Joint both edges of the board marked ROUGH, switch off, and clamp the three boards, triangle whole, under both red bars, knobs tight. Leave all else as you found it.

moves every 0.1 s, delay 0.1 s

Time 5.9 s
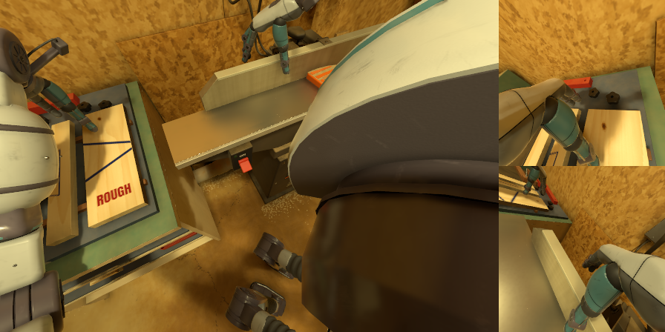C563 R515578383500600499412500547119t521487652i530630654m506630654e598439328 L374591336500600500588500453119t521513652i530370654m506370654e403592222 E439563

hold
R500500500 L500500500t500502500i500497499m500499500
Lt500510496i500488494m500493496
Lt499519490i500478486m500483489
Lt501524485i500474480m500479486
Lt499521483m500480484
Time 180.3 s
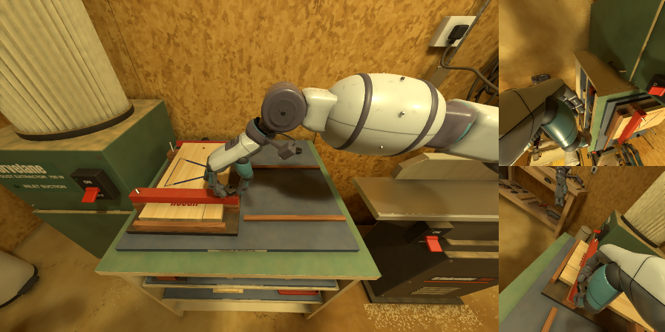C540 R490585324500600500400500501029t522534653i530580654m505587654e626537305 L385585257586500552500400500045t521475653i530410654m506410655e367514124 E500540

Rt500490500i499514500m501510500
Rt500494500i499510501m501505500
Ri500503501m500499500
Ri500499500
Ri500498500m500496500
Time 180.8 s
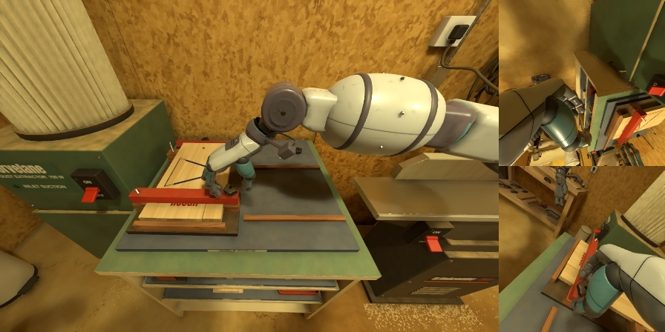C540 R490585324501600500400500501050t521524653i529593655m506595654e626537305 L385585257586500552500400500045t521475653i530410654m506410655e367514124 E500540

hold
R497500499
R493499497
R487498494
R481499491
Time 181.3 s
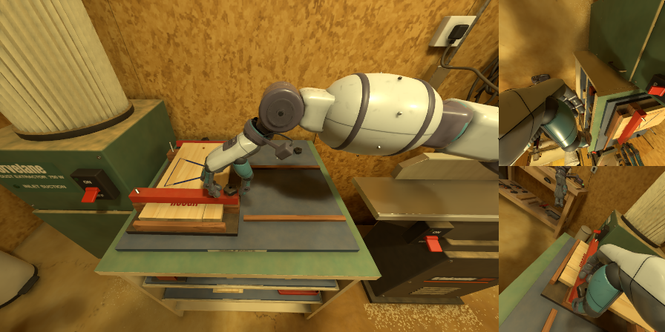C540 R488585324500600500400500501048t521524653i529592654m506592654e625537306 L385585257586500552500400500045t521475653i530410654m506410655e367514124 E500540

R478500491
R478500495e481496512
R479500503500500501500t499505500e482496511
R481500511t498506500
R487501517t495507499
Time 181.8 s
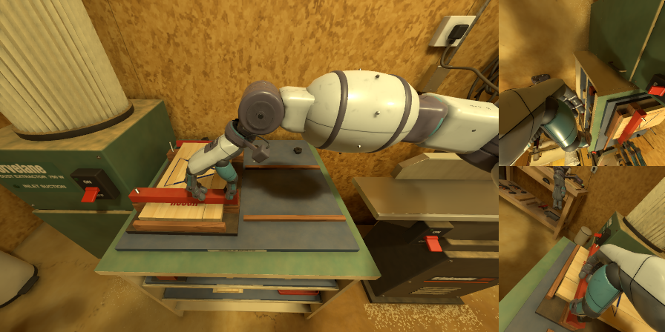C540 R478585321500600500400500501051t526520654i529592654m506592654e617535311 L385585257586500552500400500045t521475653i530410654m506410655e367514125 E500540

R494501522t492506499
R503502524t490502499
R512502521t490496500
R519502514t492492501
R523502507t495489501e519501489
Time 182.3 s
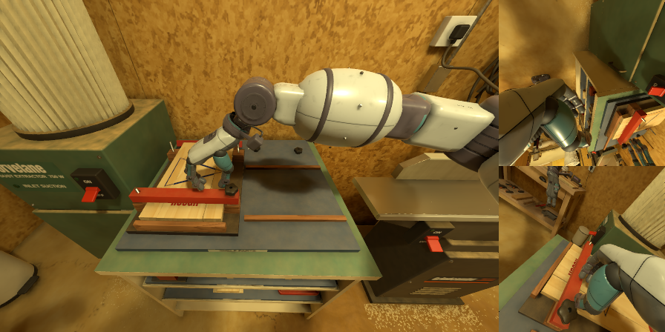C540 R477584330500600500400500501037t519535651i529592654m506592654e614536313 L385585257586500552500400500045t521475653i530410654m506410655e367514124 E500540

R522502498t499486502
R519501490t503488502
R513500483t505491501
R506500480t507495501
R498500480t506499500
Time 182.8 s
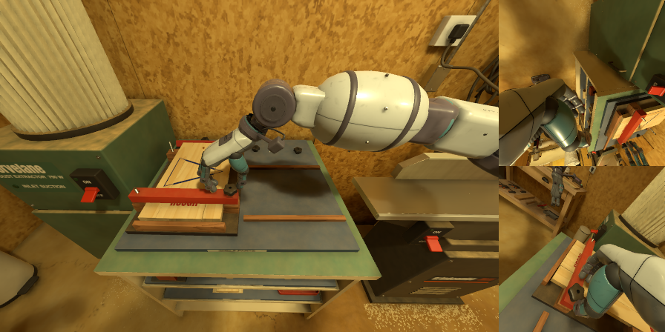C540 R486585326500600500400500501053t518518653i529592654m506592654e623537308 L385585257586500552500400500045t521475653i530410654m506410655e367514124 E500540

R490501483t505502500
R485501488t502505500
R481500495t501506500e485496510
R480500502t500507500e482495511
R481500510t499509499
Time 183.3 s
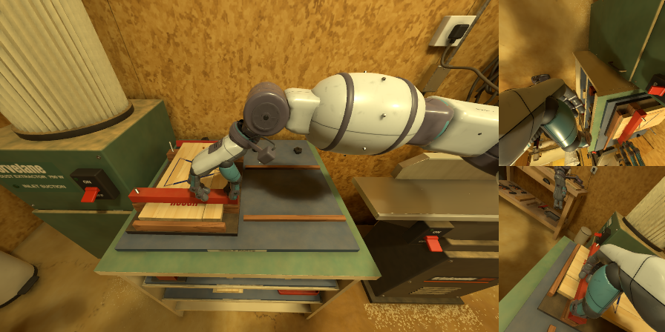C540 R479585321500600500400500501051t525520654i529592654m506592654e617536311 L385585257586500552500400500045t521475653i530410654m506410655e367514124 E500540

R486500517t496507499
R494500522t493507499
R503501523t491502499
R512502521t491497500
R519502515t492492501
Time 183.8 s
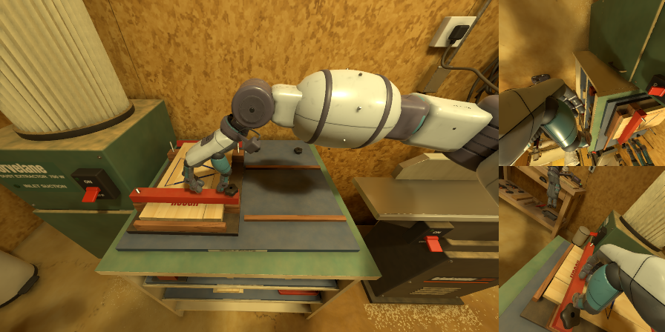C540 R476585329500600500400500501037t523535652i529592654m506592654e614536314 L385585257586500552500400500045t521475653i530410654m506410655e367514124 E500540

R523502507t495488501
R522502498t499486502e520499488
R520501490t503487502
R513500483t505490502
R506500479t507494501
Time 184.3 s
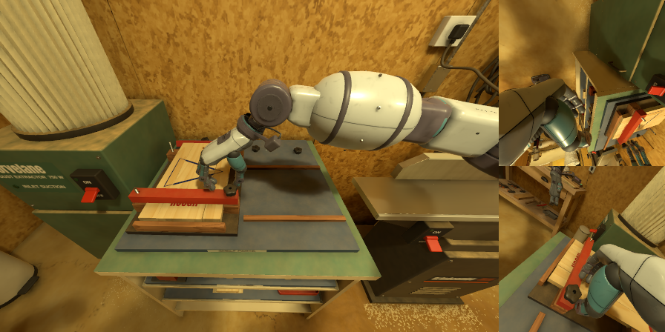C540 R485585329500600500400500501050t515522653i529592654m506592654e621537309 L385585257586500552500400500045t521475653i530410654m506410655e367514124 E500540

R498500480t506498500
R491500483t505502500
R485500489t502505500
R480500495t500505500
R480500502t499506499e480497512
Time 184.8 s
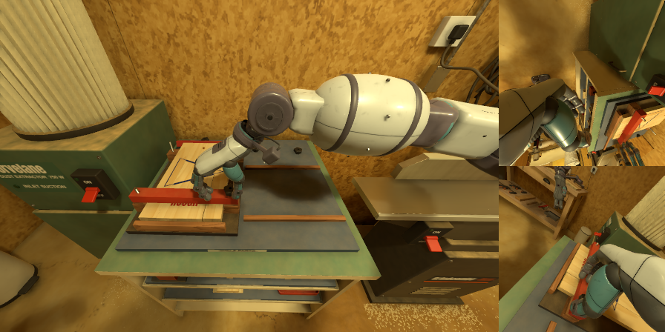C540 R482585321500600500400500501053t523518654i529592654m506592654e621537309 L385585257586500552500400500045t521475653i530410654m506410655e367514124 E500540

R482500510t497508499e484497510
R487500513t496507499
R493501510t493507499
Rt490503499
Rt492500500
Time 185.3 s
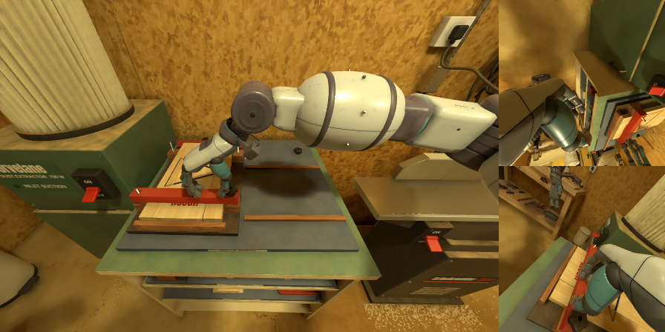C540 R475585324500600500400500502043t525529653i529592654m506592654e614536313 L385585257586500552500400500045t521475653i530410654m506410655e367514124 E500540

Rt493497500
R502500502t494495500
R502501509t494493500
R503501517t495492501
R508501521t495490501
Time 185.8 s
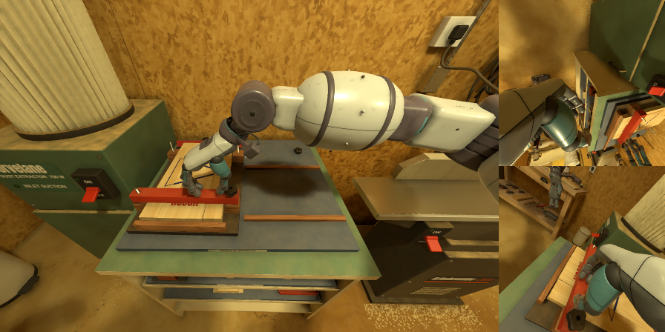C540 R475585326500600500400500501039t521532652i529592654m506592654e614536314 L385585257586500552500400500045t521475653i530410654m506410655e367514125 E500540

R515502519t495487501
R521502512t497486501
R524502504t501484502e518500489
R522501494t504488502
R517500487t506493501
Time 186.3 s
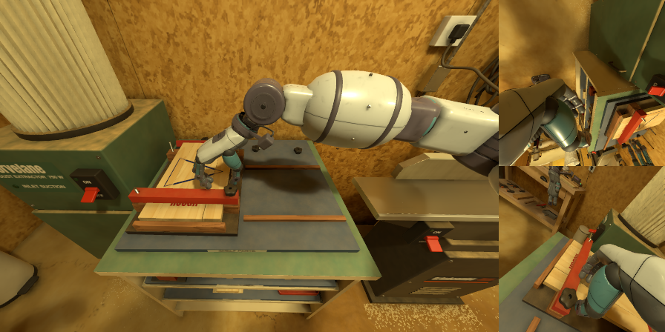C540 R482585331500600500400500501052t515520653i529592654m506592654e618538311 L385585257586500552500400500045t521475653i530410654m506410655e367514124 E500540

R509500482t504503500
R502501481t503507500
R495501482
R488500485t502507499
R482500490t502507499e487496509
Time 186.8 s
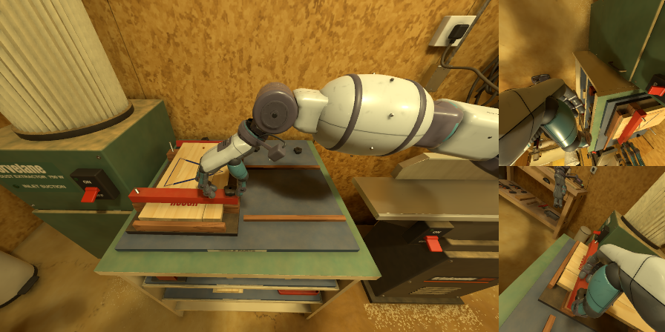C540 R485585323500600500400500501052t520519654i529592654m506592654e623537308 L385585257586500552500400500045t521475653i530410654m506410655e367514124 E500540

R479500497t502508499e483495511
R479500506t500508499
R482500514t498508499
R489500520t495506499
R498500523t493502500
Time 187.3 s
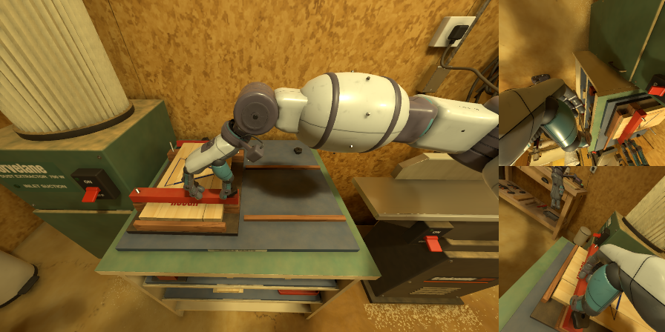C540 R476585324500600500400500502043t527529653i529592654m506592654e615536313 L385585257586500552500400500045t521475653i530410654m506410655e367514125 E500540

R507501522t492498500
R514502519t492494501
R520502511t494490501
R523502504t497486502e518500489
R521502494t501485502
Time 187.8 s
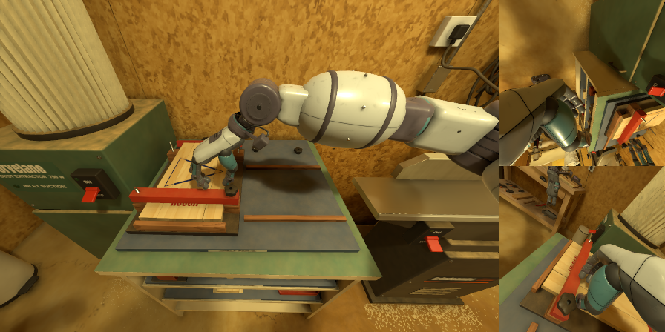C540 R480585331500600500400500501038t516534651i529592654m506592654e616538312 L385585257586500552500400500045t521475653i530410654m506410655e367514124 E500540

R518501487t504486502
R510500481t506491501
R503500480t507496501
R494500481t504502500
R488501485t502506500
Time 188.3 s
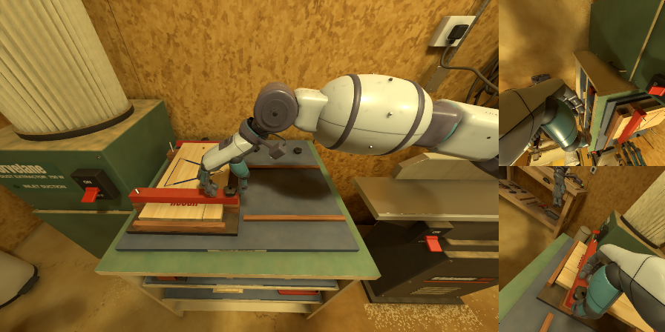C540 R486586324500600500400500501054t520518654i529592654m506592654e623538308 L385585257586500552500400500045t521475653i530410654m506410655e367514124 E500540

R482500491e487495509
R480500498t500507499
R480499506t499507499
R483500513t497508499
R490500519t495506499
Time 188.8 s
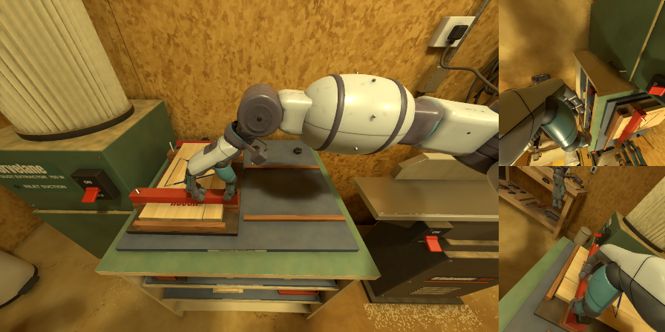C540 R477586322500600500400500501049t526522653i529592654m506592654e617537312 L385585257586500552500400500045t521475653i530410654m506410655e367514125 E500540

R497500523t492505499
R506501523t490500500
R514502520t491494501e509501495
R521502512t493491501
R523501504t497487502
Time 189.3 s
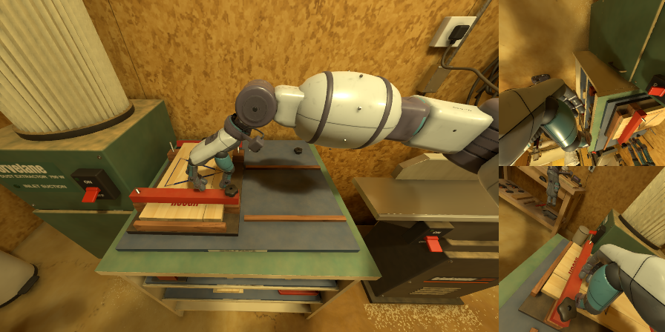C540 R478586331500600500400500501037t518535652i529592654m506592654e615538313 L385586257586500552500400500045t521475653i530410654m506410655e367514124 E500540

R522501494t501487502
R518501487t504488501
R510501481t506492501
R504500480t508496501
R505500488t505501500
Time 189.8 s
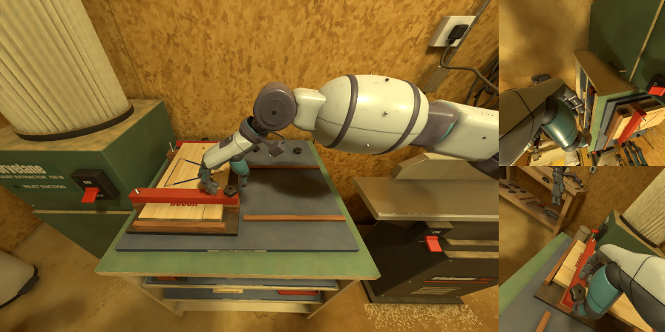C540 R486586326500600500400500501053t518518653i529592654m506592654e623538308 L385585257586500552500400500045t521475653i530410654m506410655e367514124 E500540

R510500497t503504500e508497494
R509501502t501505499
R505500501t500504500
hold
hold
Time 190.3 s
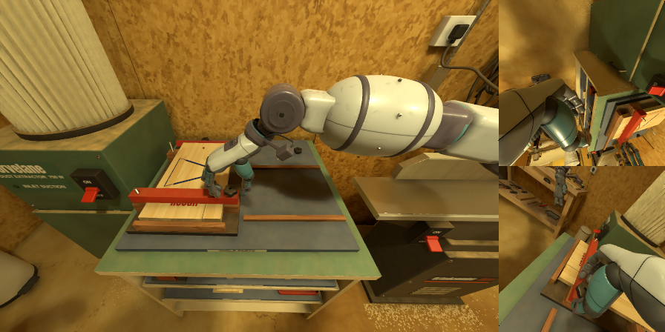C540 R489586324500600500400500501048t522523653i529592654m506592654e626538306 L385585257586500552500400500045t521475653i530410654m506410655e367514124 E500540

hold
R501493502500501500500t500499500i500501500m500502500
R503485504500503500500
R510475512500506500500
R519472521500508500500
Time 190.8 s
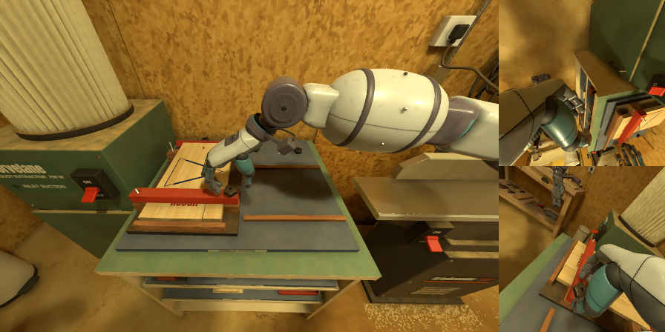C540 R490582325500600500400500504050t522523653i529593655m506593654e626536305 L385585257586500552500400500045t521475653i530410654m506410655e367514124 E500540

R530480535500510500500e517490486
R538492544500510500500e519496484
R543500550500511500500e520500483
R543501550500511500500e517502485
R543500549500511500500e514502487
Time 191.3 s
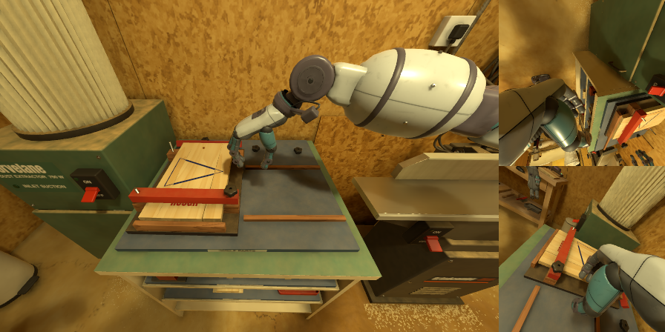C540 R506575345500600500402500521050t522523653i529593655m506594654e635533299 L385585257586500552500400500045t521475653i530410654m506410655e367514124 E500540

R542499549500511499500e512502489
R543500550501511499500e508500492
R542501550501511499500e506499494
R542501550501512500500
R542500550501513500500
